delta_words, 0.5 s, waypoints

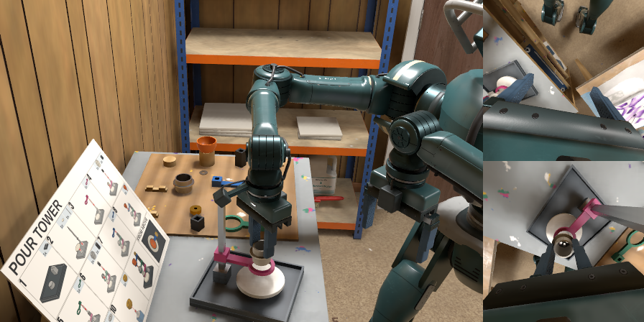R 47 629 791, 0 100 0, -58 0 81, 34. L 279 556 726, 0 100 0, 60 0 -80, 110. Base. Camera 754, 1 49 87, 100 -1 0

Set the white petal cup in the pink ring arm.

R down 6 away 2 tipaway 0 close 34 L right 0
